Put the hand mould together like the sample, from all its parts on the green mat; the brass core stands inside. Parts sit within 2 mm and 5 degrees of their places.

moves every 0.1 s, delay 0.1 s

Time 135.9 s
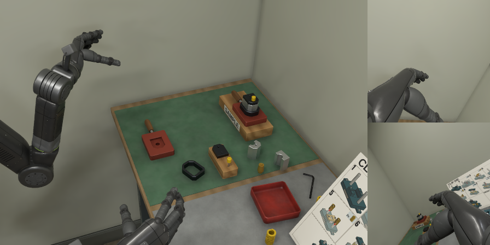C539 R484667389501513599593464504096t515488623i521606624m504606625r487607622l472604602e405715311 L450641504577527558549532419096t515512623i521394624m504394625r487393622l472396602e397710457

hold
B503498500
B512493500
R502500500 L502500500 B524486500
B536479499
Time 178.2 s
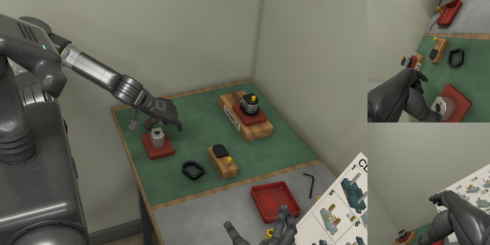C539 R539667378501514599593464504096t515488623i521606624m504606625r487607622l472604602e459715300 L491712498500596527400499504057t515503625i515404626m507457574r490460566l479461560e397636508

L526499481484524501500
L526499480484524503500
L526499480484524504500
L526499479485524506500
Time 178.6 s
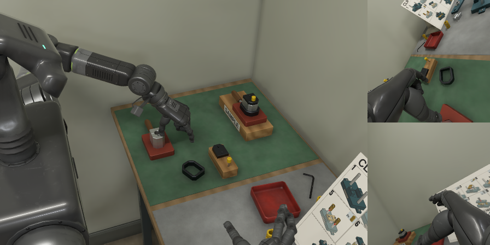C539 R539667378501514599593464504096t515488623i521606624m504606625r487607622l472604602e459715300 L501712489501600505407499537057t515503625i515404626m507457574r490460566l479461560e403651508

L527501478485525507500
L526506478487524508500
L523513481489521508500
L517518485492516506500
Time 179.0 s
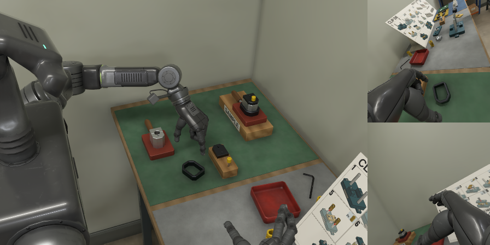C539 R539667378501514599593464504096t515488623i521606624m504606625r487607622l472604602e459715300 L509714481491599489422500563057t515503625i515404626m507457574r490460566l479461560e418666505

L510521491496509504500
L504517496499504502500
L501508499
L499501500500500500500
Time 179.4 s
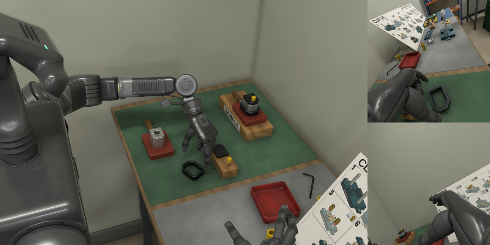C539 R539667378501514599593464504096t515488623i521606624m504606625r487607622l472604602e459715300 L513721478484598485431500572057t515503625i515404626m507457574r490460566l479461560e430675501

hold
L500499499
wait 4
Li500499500m500500501
Lt500503500i502497500m499499512
Lt500506499i505494499m498486534
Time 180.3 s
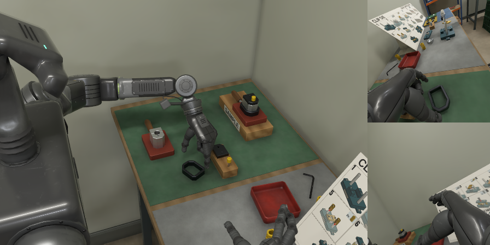C539 R539667378501514599593464504096t515488623i521606624m504606625r487607622l472604602e459715300 L513721478484597485431500572058t515503625i515403626m507457575r490460566l479461560e430675501

Lt500508499i507492499m499463546
Lt500507499i506493499m501443536
Lm502458517
Lm501474502
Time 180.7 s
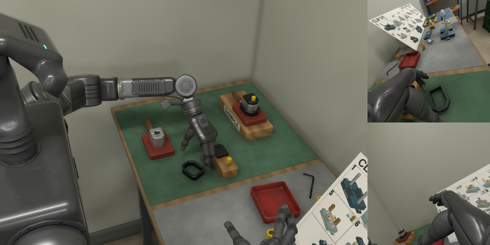C539 R539667378501514599593464504096t515488623i521606624m504606625r487607622l472604602e459715300 L513721478484597485431500572094t515512623i523394624m506411626r490460566l479461560e430675501

Lm500489499
Lm500493499
L500502498t500493502i501505501m500504500
L499507498t500491502i501505501m500505500e498499501
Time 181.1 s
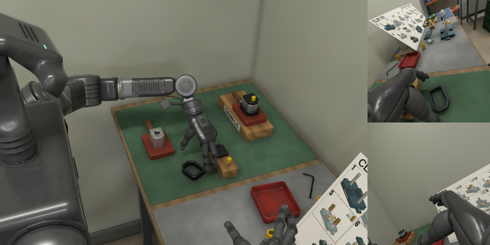C539 R539667378501514599593464504096t515488623i521606624m504606625r487607622l472604602e459715300 L513721478484597485430500572096t515512623i523396625m506395625r490460566l479461560e430675501

L498512497t500492501i500503500m500505500
L497514497i500498499m500505500
L497515497i500496498m500504500
L497515497
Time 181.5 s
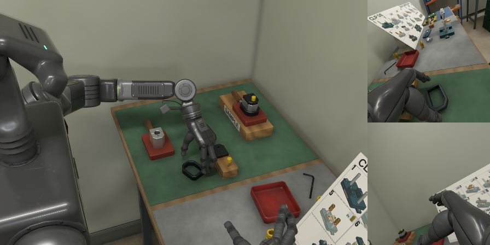C539 R539667378501514599593464504096t515488623i521606624m504606625r487607622l472604602e459715300 L512726477484597485430500572085t515503625i523405627m506401625r490460566l479461560e429675501

L498514497t500495501i500494499m500501500l500500499
L499511497t500501500i501493498l500499500
L499507498t500501500i501497498l500499500
Li500502499l500500501
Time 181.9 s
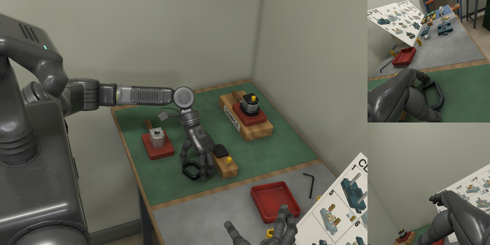C539 R539667378501514599593464504096t515488623i521606624m504606625r487607622l472604602e459715300 L511732476484597485430500572085t515501625i524399626m506404625r490460566l479461559e428677499

Li500504500
Lt500495500i500501500m500502500l500500499
Lt500501500i500501500m500499500l500500499
Lt500497500i500505500m500505500
Lt500497500m500505500
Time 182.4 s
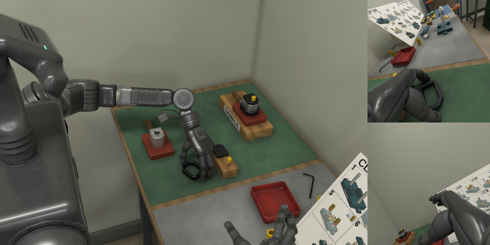C539 R539667378501514599593464504096t515488623i521606624m504606625r487607622l472604602e459715300 L511732476484597485430500572082t515501625i524403625m506404625r490460566l479461559e428678499

Lt500497500i500505500m500505500
Lt500497500i500505500m500505500
Lt500497500i500505500m500505500
Li500505500m500505500
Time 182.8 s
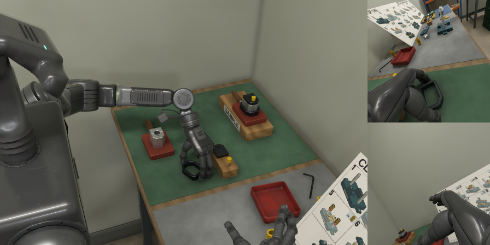C539 R539667378501514599593464504096t515488623i521606624m504606625r487607622l472604602e459715300 L511732476484597485430500572070t515496625i524411625m506410625r490460566l479461559e428678499

Lt500497500i500505500m500505500
Lt500497500i501500500m500505500
Li500499500m500505500
Lt500499500i500501500m500501500
Lt500492500i499505500m500504500r500500499l500500499
Lt501485499i499509500m500507499r500500497l501500497
Lt501483499i499509500m500509499
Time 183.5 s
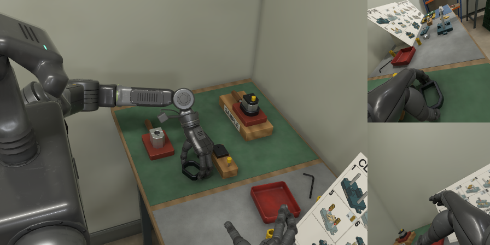C539 R539667378501514599593464504096t515488623i521606624m504606625r487607622l472604602e459715300 L511732476484598485431500572064t515493625i524414625m506414625r490460564l479461558e428678499

Lt501483499i499510500m500510499r500500497l501499497
Lt501483499r500500497
Ll500500498
Lr500500497l500500498
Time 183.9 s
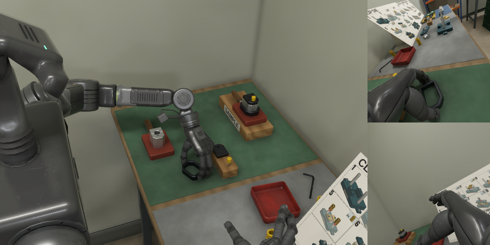C539 R539667378501514599593464504096t515488623i521606624m504606625r487607622l472604602e459715300 L511732476484598485430500572063t515493625i524415626m507415625r491460561l479460555e428678499

L500493500500499500500
L499482500500498500500r500499497l500499498
L497473503500491500500
L493469507500481500500
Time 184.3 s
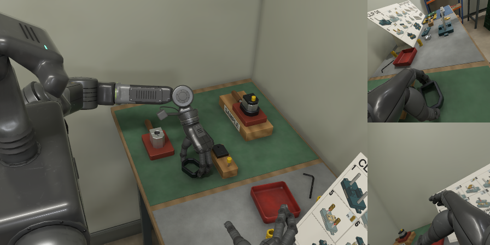C539 R539667378501514599593464504096t515488623i521606624m504606625r487607622l472604602e459715300 L511728476484597484429500570063t515493625i523415626m507415625r491459558l479459553e427676500

L489472509500474500500r499499499l500499499
L487478510500471500500
L487485510500469500500
L488489511500468500500i500509499r500499499l500500499
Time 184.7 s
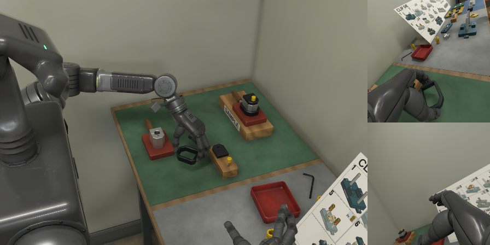C539 R539667378501514599593464504096t515488623i521606624m504606625r487607622l472604602e459715300 L506718481492598479406500534063t515493625i523415626m507415625r490458557l478458551e411664506

L488492511500468500500
L488493510500469500500
L487493510500469500500
L487493509499469500500
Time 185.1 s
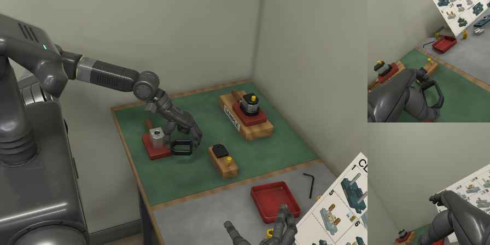C539 R539667378501514599593464504096t515488623i521606624m504606625r487607622l472604602e459715300 L501715486502598479401500490063t515493625i524415625m507415625r490458556l478458551e401649507

L488493509499468500500
L489493509500468500500
L489493510500468499500
L489493511500468499500
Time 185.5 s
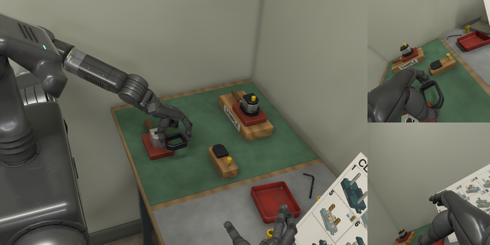C539 R539667378501514599593464504096t515488623i521606624m504606625r487607622l472604602e459715300 L496713490512597481415500448063t515493625i524415625m507415625r490458556l478458551e398639508

L488494511500468500500
L488494510500468501500
L488494510500468500500
L489494509500468500500
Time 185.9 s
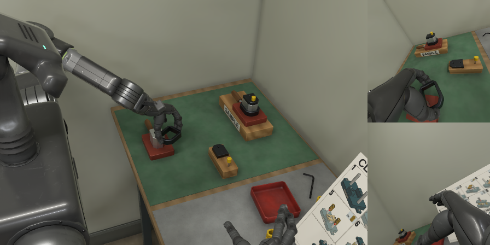C539 R539667378501514599593464504096t515488623i521606624m504606625r487607622l472604602e459715300 L491711495520597488446501416063t515493625i524415625m507415625r490458556l478458551e398640508

L489494509500468501500
L489494509500468501500
L489494509500468501500
L489494509499468500500
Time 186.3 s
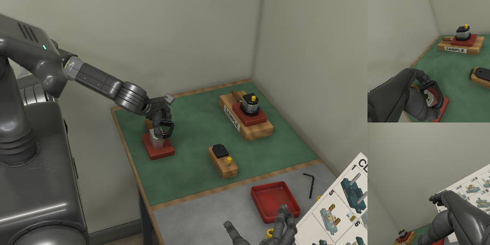C539 R539667378501514599593464504096t515488623i521606624m504606625r487607622l472604602e459715300 L486709500523597498489501401063t515493625i524415625m507415625r490458556l478458551e401652507

L489497509499469501500e514528497
L490501508500471501500
L493508506500477501500
L496516503500486501500
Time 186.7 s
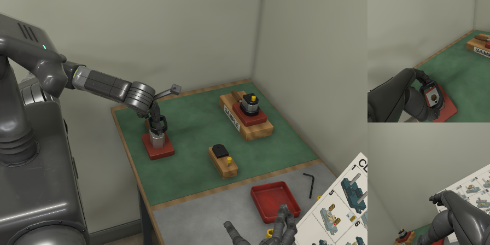C539 R539667378501514599593464504096t515488623i521606624m504606625r487607622l472604602e459715300 L482709504522597507528500404063t515493625i524415625m507415625r490458556l478458551e406662505

L498516501500493501500
hold
hold
hold
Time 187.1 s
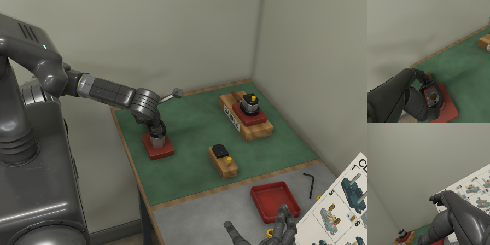C539 R539667378501514599593464504096t515488623i521606624m504606625r487607622l472604602e459715300 L481714504521597508534500406063t515493625i524415625m507415625r490458556l478458551e407666504

L502500499499501502500
L503501500
L502502500499500502500
L501503499
L501503499
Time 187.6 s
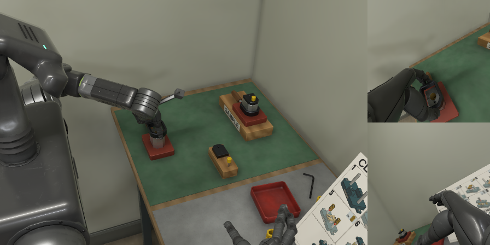C539 R539667378501514599593464504096t515488623i521606624m504606625r487607622l472604602e459715300 L482715505519598507534500406063t515493625i524415625m507415625r490458556l478458551e408666504

L501503499
L501503499
L500503499
hold
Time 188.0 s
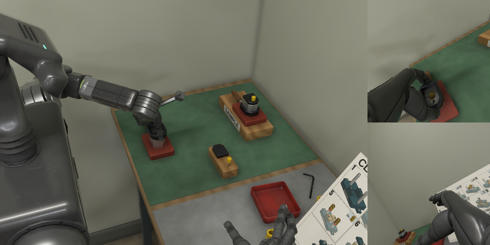C539 R539667378501514599593464504096t515488623i521606624m504606625r487607622l472604602e459715300 L482717505519598507534500406063t515493625i524415625m507415625r490458556l478458551e408668504

L501500499
hold
hold
L501502499
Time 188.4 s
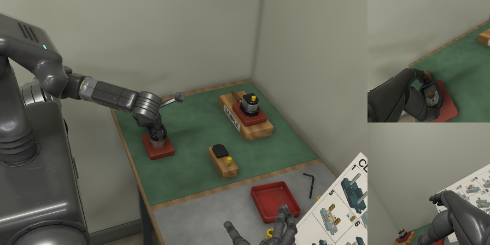C539 R539667378501514599593464504096t515488623i521606624m504606625r487607622l472604602e459715300 L482717505519598507534500406063t515493625i524415625m507415625r490458556l478458551e408668503

L501506499
L500510499
L500511499
L501512499
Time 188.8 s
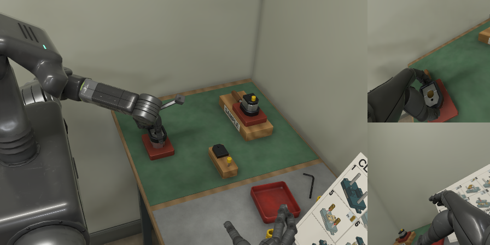C539 R539667378501514599593464504096t515488623i521606624m504606625r487607622l472604602e459715300 L482720505519598507534500406063t515493625i524415625m507415625r490458556l478458551e408669503

L501511499
L501508499
L501506499t501482499m499510498r500499500
L501504499
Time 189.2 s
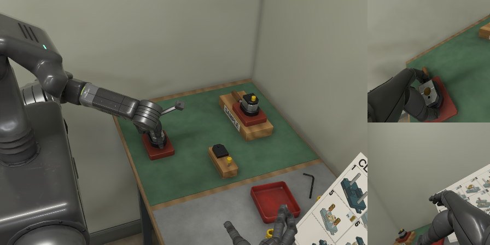C539 R539667378501514599593464504096t515488623i521606624m504606625r487607622l472604602e459715300 L482726504519598507534500406063t515493625i524415625m507415625r490458556l478458551e408671502

L501503499
hold
hold
L501500499t501486499i500507500m500507499
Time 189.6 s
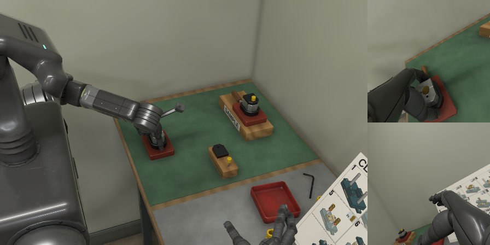C539 R539667378501514599593464504096t515488623i521606624m504606625r487607622l472604602e459715300 L482727505519598507534500406064t515494625i524415625m506414625r490457556l478458551e408672502

Lt500495500i500502500m500502500
Lt500501500i500499500m500499500
Lt500501500i500499500m500499500
Lt500502500i500498500m500498500
Lt500502500i500498500m500498500
Lt500505500i500493500m500493500r500501501l500501501
Lt500507500i500491500m500489500r500500503
Lm500488500r500501504l500501504
Lm500491500r500503504
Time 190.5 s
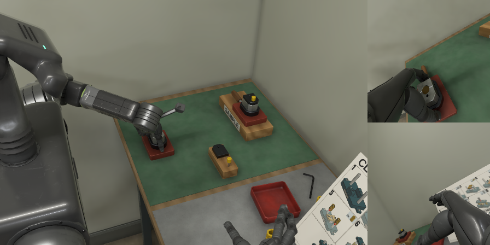C539 R539667378501514599593464504096t515488623i521606624m504606625r487607622l472604602e459715300 L482727504519598507534500406078t515500625i524407625m506407625r490458557l478459551e408672502

Lr500502506l501501506
L500499499m500499500l501500503
Ll500500503
L501498500m500502500r500500502l500500502
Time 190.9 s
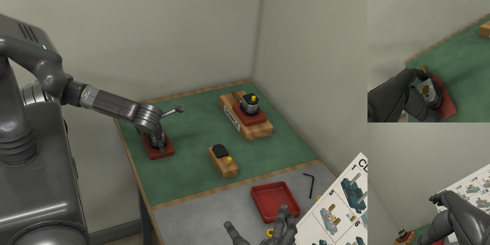C539 R539667378501514599593464504096t515488623i521606624m504606625r487607622l472604602e459715300 L482727504519598507534500406087t515503625i524404625m506399625r490460564l479460557e407672502

L501496500m500504500
L501489500m500504500
L501479499l501501501
L505467498
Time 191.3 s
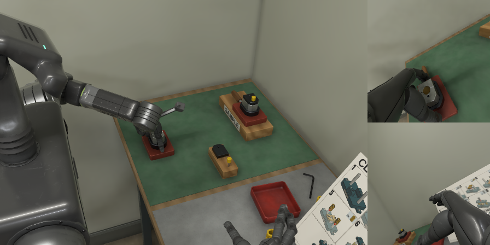C539 R539667378501514599593464504096t515488623i521606624m504606625r487607622l472604602e459715300 L482725504519598507534500406085t515503625i524404625m506402625r490460566l478460559e407671502

L511462496500500499500e512494504
L528473491501501498500e528511498
L545488486501501497500e545520494
L555498483501501497500e555514495
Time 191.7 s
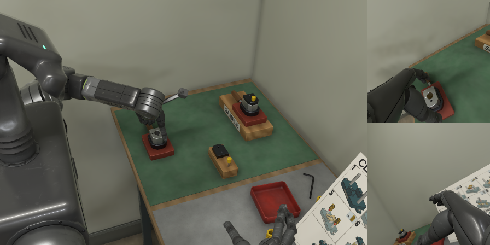C539 R539667378501514599593464504096t515488623i521606624m504606625r487607622l472604602e459715300 L489712502521597507533500406085t515503625i524404625m506403625r490460566l479461560e418673502

L557499483502500497500e556502497
L555499483502501496500e553501493
L554499482501501496500e550505487
L549500484501501496500e544508483
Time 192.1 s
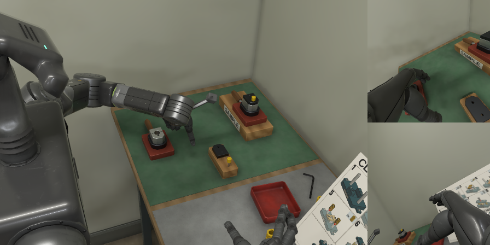C539 R539667378501514599593464504096t515488623i521606624m504606625r487607622l472604602e459715300 L509712496525596509533500406085t515503625i524404625m506403625r490460566l479461560e435674500

L544500485e538507483
L531504489501500498500
L520507493501500498500
L508507497
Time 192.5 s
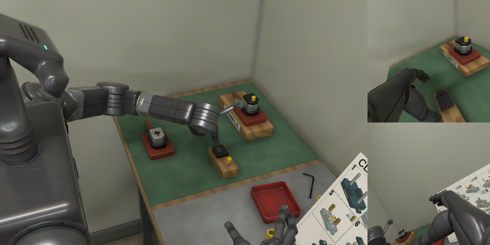C539 R539667378501514599593464504096t515488623i521606624m504606625r487607622l472604602e459715300 L527713490528595510532500405085t515503625i524404625m506403625r490460566l479461560e451677493

hold
hold
hold
L500499500
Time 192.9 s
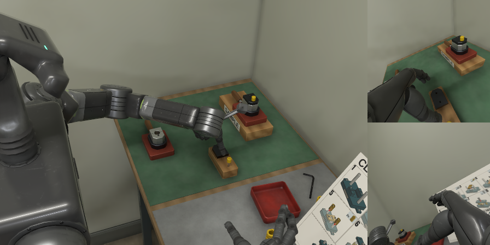C539 R539667378501514599593464504096t515488623i521606624m504606625r487607622l472604602e459715300 L529715489529595510532500405085t515503625i524404625m506403625r490460566l479461560e453678492

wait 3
L499499500
hold
L500499500
hold
Li499500500m500502500
Lt500502500i497497500m499514498
Lt500506500i494494500m498540483
